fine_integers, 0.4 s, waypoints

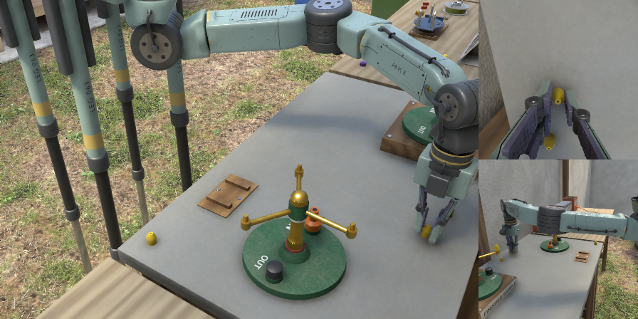R 859 43 33, 1 0 -100, -100 -6 -1, 16. Base. Camera 993 -635 612, -53 62 -58, 76 65 0
85853,4289,3250,-22894,21500,-102,1572,0,0,0

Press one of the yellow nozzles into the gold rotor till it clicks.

84466,-84,9904,-26806,16465,44,26,-5,-6,1
